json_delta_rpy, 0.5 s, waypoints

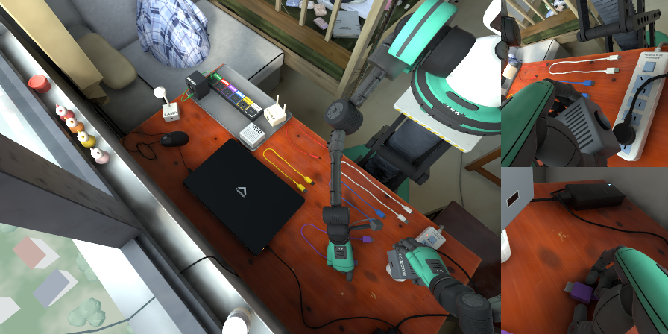R 602 83 -4, -23 29 -93, 79 61 0, 17, tips 17 24 106, 17 70 108, 7 43 74, -10 40 66, -22 39 59. L 520 185 121, 2 0 -100, 74 67 1, 69, tips 16 -5 124, 21 -90 126, 4 -90 125, -13 -89 122, -28 -92 108. Base. Camera 843 -87 878, -27 -31 -91, -70 71 -3

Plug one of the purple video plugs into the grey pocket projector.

{"right": {"position": {"x": -1.1, "y": -1.8, "z": -1.3}, "rotation": {"roll": -0.7, "pitch": 0.5, "yaw": 0.9}, "grip": 0.11, "thumb": {"thumb_x": -0.2, "thumb_y": 5.3, "thumb_z": 0.4}, "index": {"index_x": 0.8, "index_y": -4.1, "index_z": 0.4}, "middle": {"middle_x": 0.0, "middle_y": 0.0, "middle_z": 0.1}, "little": {"little_x": 0.6, "little_y": 0.0, "little_z": -0.5}}, "left": {"position": {"x": 0.4, "y": 0.0, "z": 1.1}, "grip": 0.57, "thumb": {"thumb_x": 1.2, "thumb_y": -61.0, "thumb_z": -21.0}, "index": {"index_x": -1.0, "index_y": 35.4, "index_z": -5.3}, "middle": {"middle_x": -0.1, "middle_y": 18.7, "middle_z": -3.1}, "ring": {"ring_x": 1.0, "ring_y": 8.3, "ring_z": -0.7}, "little": {"little_x": -0.3, "little_y": 1.1, "little_z": 0.1}}}
